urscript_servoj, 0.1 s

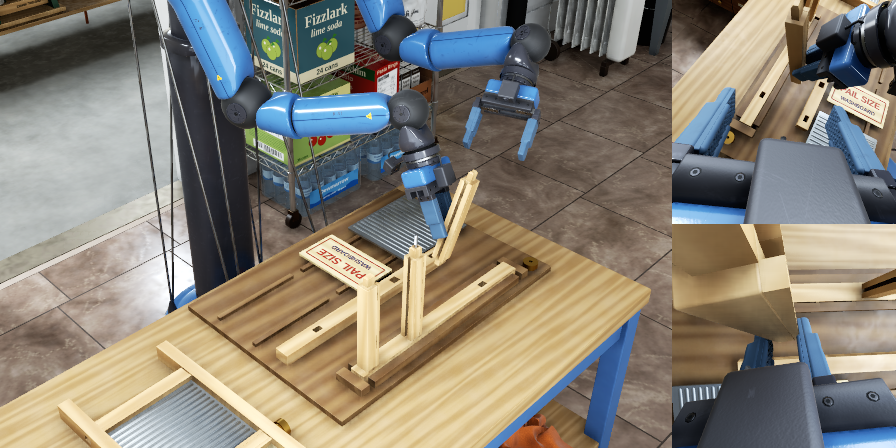R joints -21 15 88 -16 -78 16, 607 -79 151, 49 -10 -87, 5 -99 15, 28. L joints 3 23 86 52 -92 -68, 611 66 261, 20 -77 -60, -97 -25 0, 94. Torso joints 745. Base. Camera 1328 -1192 1055, -55 62 -56, 75 66 -1
servoj([-0.3633, 0.2649, 1.5361, -0.2779, -1.3609, 0.2713]) # right
rq_move(180) # right
servoj([0.0474, 0.3966, 1.5014, 0.8990, -1.6106, -1.1830]) # left
rq_move(0) # left
set_torso([0.745])
set_base([0.000, 0.000, 0.0000])

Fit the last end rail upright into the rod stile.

servoj([-0.3891, 0.3043, 1.4034, -0.3171, -1.1694, 0.4417]) # right
rq_move(206) # right
set_base([0.000, 0.000, 0.0002])
